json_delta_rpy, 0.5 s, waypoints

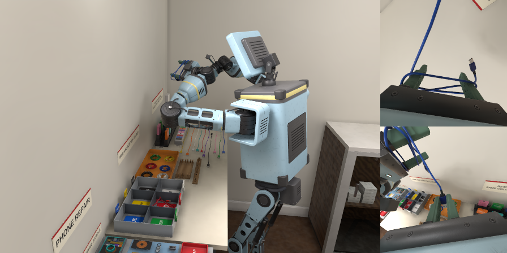R 459 32 482, 44 77 -46, 87 -50 0, 15. L 499 152 563, 100 1 3, 2 71 -70, 78. Base. Camera -604 1449 872, 57 -74 -35, -78 -62 3

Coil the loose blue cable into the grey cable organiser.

{"right": {"position": {"x": -0.2, "y": -1.0, "z": -1.0}, "rotation": {"roll": -0.1, "pitch": 0.0, "yaw": 0.0}, "grip": 0.00}, "left": {"position": {"x": -0.1, "y": 0.3, "z": 0.2}, "grip": 0.73}, "base": {"forward": 0.1, "left": 0.0, "turn_left": 0.0}}
